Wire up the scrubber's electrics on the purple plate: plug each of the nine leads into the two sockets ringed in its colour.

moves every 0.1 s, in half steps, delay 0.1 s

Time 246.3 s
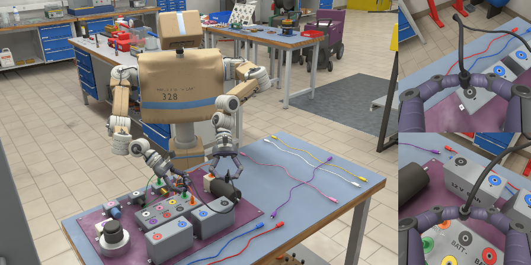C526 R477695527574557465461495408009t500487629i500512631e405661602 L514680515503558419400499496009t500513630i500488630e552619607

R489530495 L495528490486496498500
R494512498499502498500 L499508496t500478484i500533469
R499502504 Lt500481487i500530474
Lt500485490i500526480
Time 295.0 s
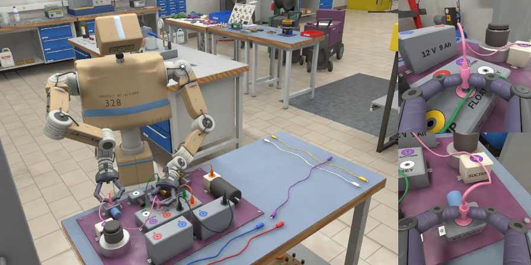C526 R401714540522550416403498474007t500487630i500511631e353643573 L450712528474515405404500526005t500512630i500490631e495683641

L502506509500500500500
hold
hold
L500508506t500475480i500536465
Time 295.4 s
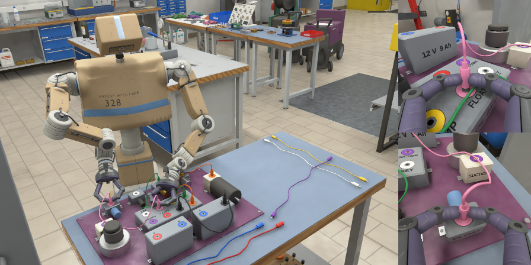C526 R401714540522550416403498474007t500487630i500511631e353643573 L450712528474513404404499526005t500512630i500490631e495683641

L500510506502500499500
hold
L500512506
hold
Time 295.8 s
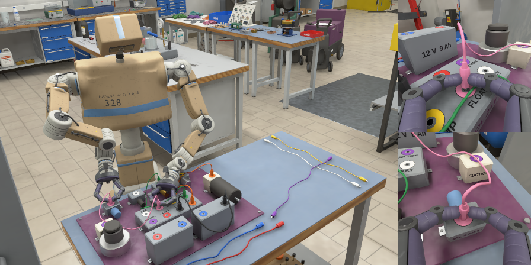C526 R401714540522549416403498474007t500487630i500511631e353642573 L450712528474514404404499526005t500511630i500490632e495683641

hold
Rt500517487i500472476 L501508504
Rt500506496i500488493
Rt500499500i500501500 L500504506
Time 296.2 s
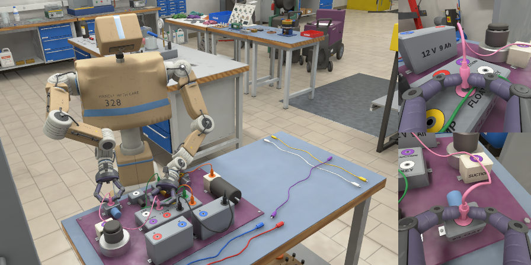C526 R401714540522549416403498474007t500487630i500511631e353642573 L450712528474514404404499526005t500511630i500490632e494683641

Rt500497500i500503500
R497490510506500502500t500495500i500505500 L501502504
R499478518512500501500t500490501i500511500e499482496
R497456530520498504500t500493500i500509500e536418498
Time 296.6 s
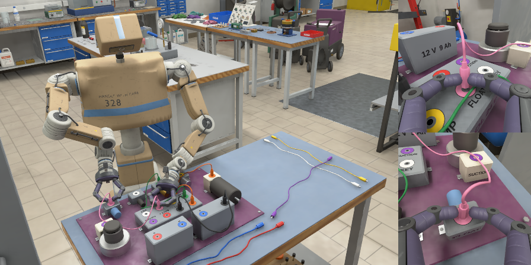C526 R400713541521552417403498474015t500483630i500514631e352642573 L450712528474514405404499526005t500511630i500490632e495683641

R490440541527498508500t500497500i500506500e543370496
R485430545533502510500i500501500e518358501 Le502494494
R483430549536502511500e488366507
R485428552536500511500e471372512
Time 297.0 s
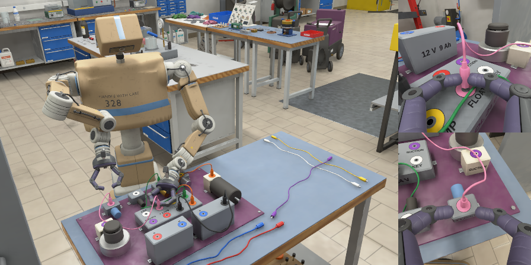C526 R398702549519568429404500474027t500478630i500521631e357622573 L450712528474514405404500526005t500511631i500490632e495683641

R489430553537498509500e461382520
R499430548535494508500e448402520
R513436535528486504500
R541454502515476498500
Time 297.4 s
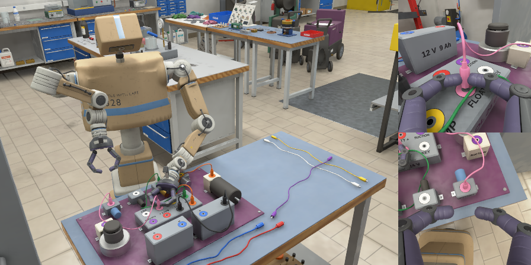C526 R397689558516583447404500471026t500478630i500521631e351599576 L450712528474514405404500526005t500511631i500490632e495682641

R570476468502468492500e463524485
R586490450493464488500
R589494445490462485500
R589494447486464483500
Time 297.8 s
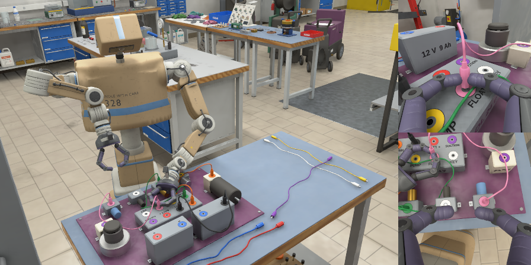C526 R411685552531583454413505451026t500478630i500521631e344599575 L450712528474514405404500526005t500511631i500490632e495682641

R590498447482464482500
R586510450478464481500
R582522449474464482500
R569536456473466484500
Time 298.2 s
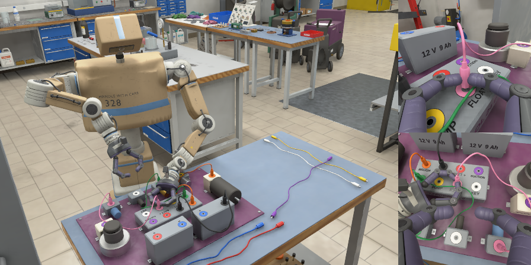C526 R429686542552573455429507430026t500478630i500521631e343609572 L450712528474514405404500526005t500511631i500490632e495682641

R556542466476470489500
R535536479482478491500
R520528489488486492500
R507514496
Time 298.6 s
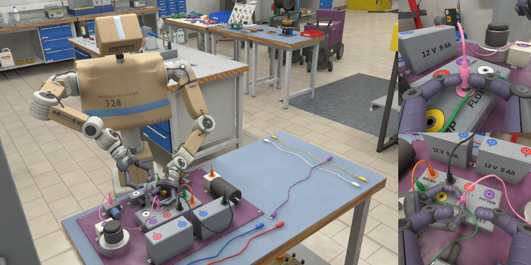C526 R440694535564563456444500417026t500478630i500521631e346620570 L450712528474514405404500526005t500511631i500490632e496682641

R502504501
hold
hold
hold
hold
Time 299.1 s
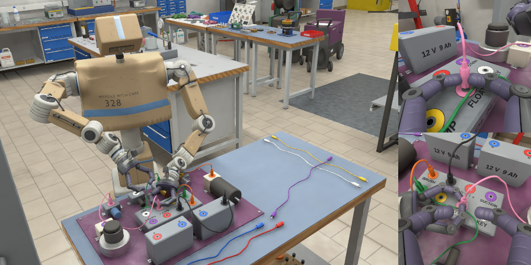C526 R441695535566561456445500417026t500478630i500521631e345623570 L450712528474514405404500526005t500511631i500490632e495682641

R501498502
R502498501
R502498501
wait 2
R504504499502500501500
R510512493504500499500
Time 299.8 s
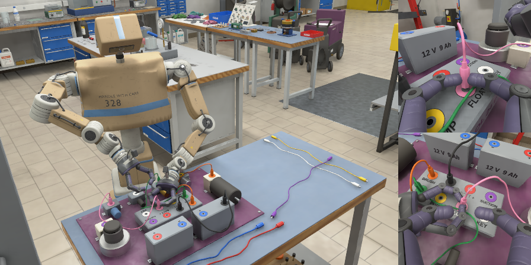C526 R441695534566561456445500417026t500478630i500521631e346623570 L450712528474514405404500526005t500511631i500490632e495682641

R518520487511500499500
R523526484516500496500
R526528483516500496500
R523530484514500496500
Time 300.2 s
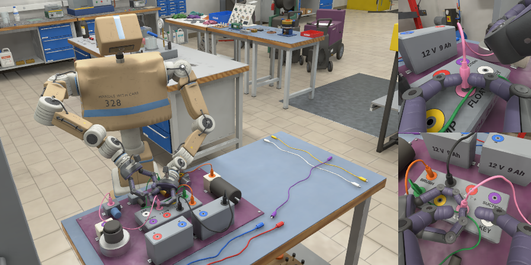C526 R445699532566564461445506417026t500478630i500521631e350627571 L450712528474514405404500526005t500511631i500490632e496682641

R525528486
R522526488
R517518492
R509510496
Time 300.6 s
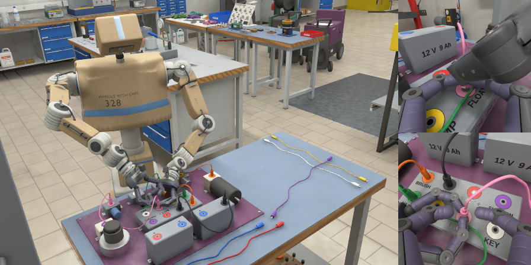C526 R450706528568565465445513417026t500478630i500521631e356634573 L450712528474514405404500526005t500511631i500490632e496682641

R504502499
hold
hold
hold
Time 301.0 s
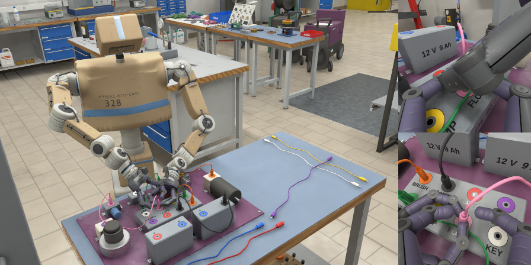C526 R451708528568565465445512417026t500478630i500521631e359635574 L450712528474514405404500526005t500511631i500490632e495682641

hold
hold
R498496501
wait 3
Rt500505500i500495500
hold
Rt500505500i500495500
Ri500495500
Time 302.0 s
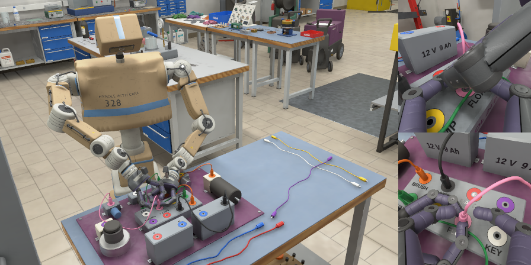C526 R451708527568565465445512417020t500481630i500518631e359635574 L450712528474514405404500526005t500511631i500490632e495682641

Rt500502500i500495500
Rt500502500i500495500
Rt500503500i500495500
Rt500504500i500495500
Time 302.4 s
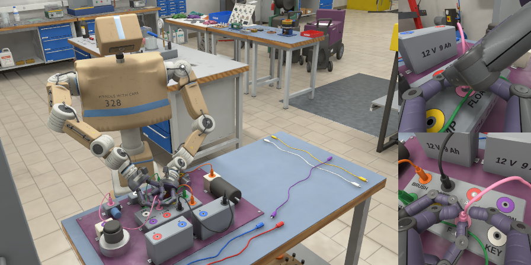C526 R451708527568565465445512417011t500484630i500512631e359635574 L450712528474514405404500526005t500511631i500490632e495682641

Rt500504500i500495500
Rt500504500i500495500
Rt500499500i500499499
Rt500508495i500487491
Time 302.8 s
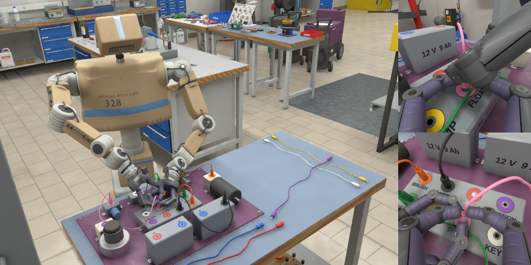C526 R451707527568565465445512417003t500488630i500508632e359635574 L450712528474514405404500526005t500511631i500490632e495682641

R499498504t500516489i500475481
Rt500522483i500468470
Rt500523481i500467467
Ri500467468
Rt500522482
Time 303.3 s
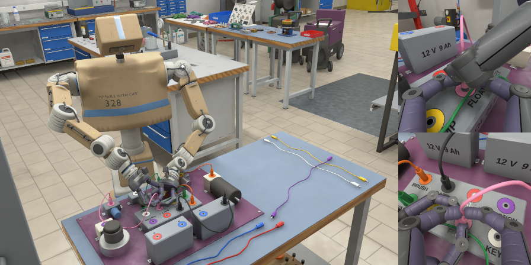C526 R452708527568564465445513417000t500491629i500505629e359635574 L449712529474514405404500527005t500511630i500490632e496682641

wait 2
Lt500478481i500534468
R497498503 L501500502t500489492i500519484
L499498502t500504498i500498496
R497498503i500468469 L501498502500502500500t500510500i500489499
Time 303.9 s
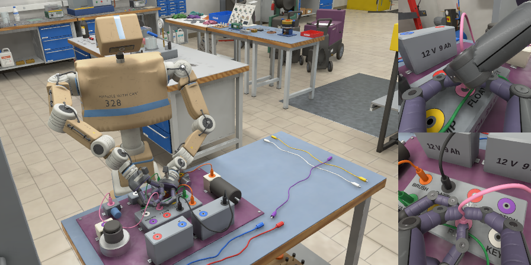C526 R452708527568565465445513417000t500491628i500505629e359635574 L450712529474514405404500526005t500512630i500490632e496682641

R497498503498500501500i500468470 L501496511t500511501i500487500
Rt500520486i500470475 L506494521500500500500t500509501i500488501
R499498504495500503500t500521484i500468472 L508488536507500498500t500502500i500496500
R499498504493500504500 L511482547514500496500
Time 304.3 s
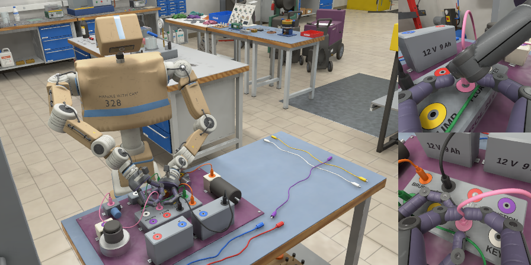C526 R452708528567565464445511417000t500491627i500505628e359635574 L450712531473515405404500527029t500523630i500478630e497683642

R501498504490500505500 L511476553516500494500i500501500
R500498506492500506500 L510472553518500495500
R499498504493500504500 L507466548518500495500
R497500503 L505458545518500497500i500501500e545470509
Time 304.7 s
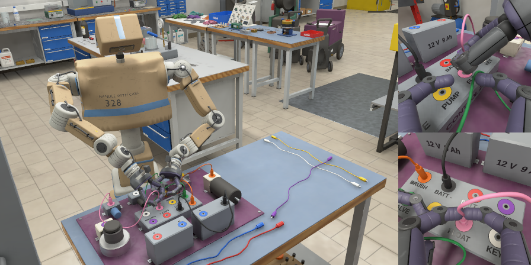C526 R452708528565565460445505417000t500492627i500505628e360635574 L453707542474527407404500527027t500522630i500479630e507681648

L505454541514500496500
R498502501 L503452538512502495500
R498504501 L504450537511502497500
L503452532509500498500
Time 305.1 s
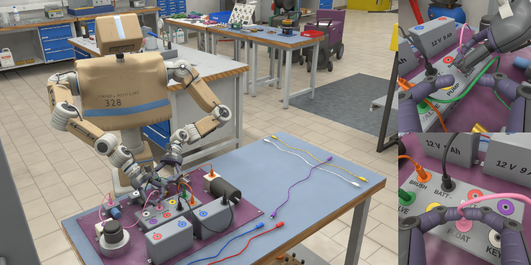C526 R453708528565564459445503417000t500492627i500505628e361634574 L454699550475537411404500527026t500522630i500479630e516675650

R495504503 L501458523507500498500
L498472514
L498482508
hold
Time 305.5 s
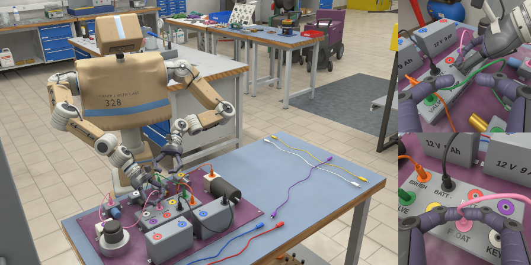C526 R452708528565564459445503417000t500492627i500504627e361635574 L455692554475541412404500527026t500522630i500479630e520671651

hold
hold
hold
R497506503
R498508501
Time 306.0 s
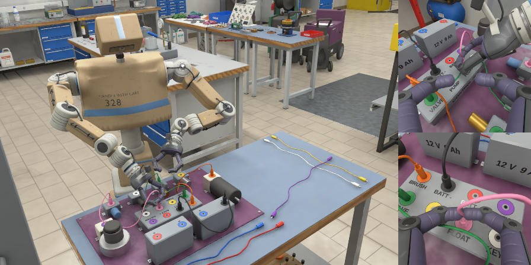C526 R452708528565564459445503417000t500492627i500504627e361635574 L455692554475541412404500527026t500522630i500479630e520671651

R498510501i500469473
R498508501t500521484i500471471
R497504503t500522482i500470469
R497502503t500519485i500472474
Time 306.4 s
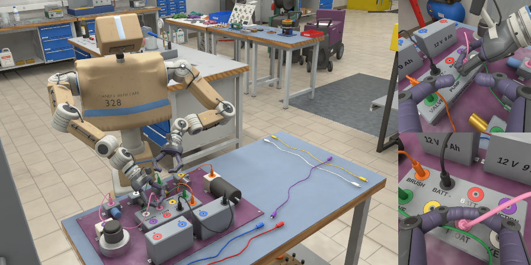C526 R453710528565565460445503417000t500493628i500502629e361636575 L455692554475541412404500527026t500522630i500479630e520671651

R497502503t500517488i500475479
R497502503t500516489i500476480
Rt500518486i500473476
Rt500521483i500470471
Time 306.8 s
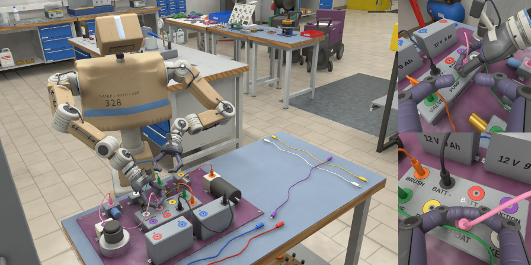C526 R453711528565565460445503417000t500493629i500502630e362637575 L455692554475541412404500527026t500522630i500479630e520671651

Rt500523481i500468468
hold
Rt500522481i500469468
Rt500514488i500477479
R496496501t500499498i500499495
Rt500487501i500516500
Rt500486502i500518502
Ri500516503
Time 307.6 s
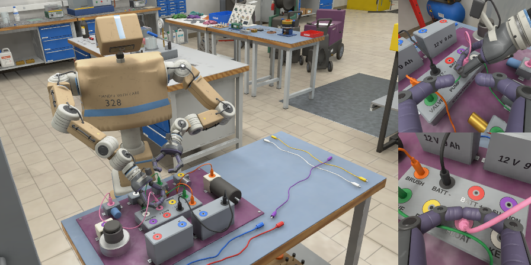C526 R452711528565565460445503417000t500490628i500505628e362637575 L455692554475541412404500527026t500522630i500479630e520671651

hold
Rt500499500
hold
hold
